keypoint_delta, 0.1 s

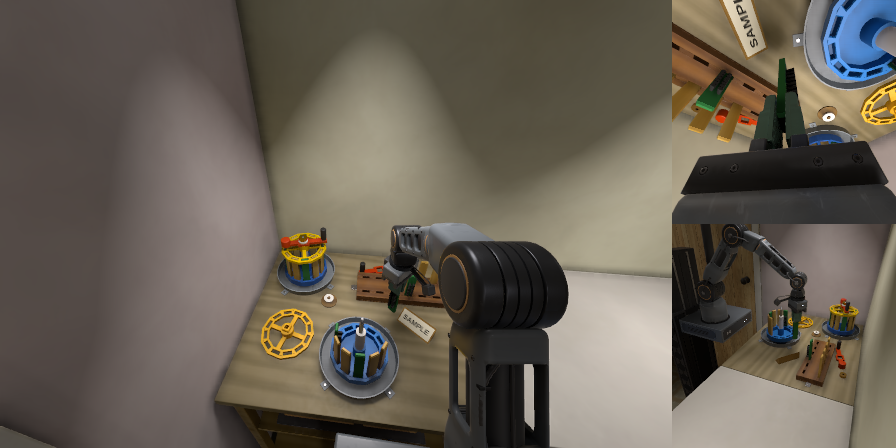R 182 578 476, 0 100 0, -76 0 -65, 8. Base. Camera 769, 0 59 81, 100 0 0

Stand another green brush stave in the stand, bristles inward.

R491500476496500492505500508 B500500500
